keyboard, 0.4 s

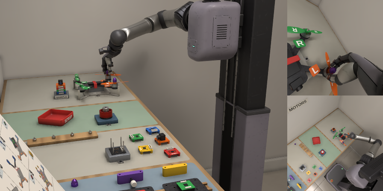R -174 451 1752, 1 100 -1, -50 2 87, 21, tips 13 22 104, 20 55 105, 6 56 105, -8 34 55. Base. Camera 523, 0 31 95, 100 1 0

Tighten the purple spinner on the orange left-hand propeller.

> q5 x1 thumb -1 1 0
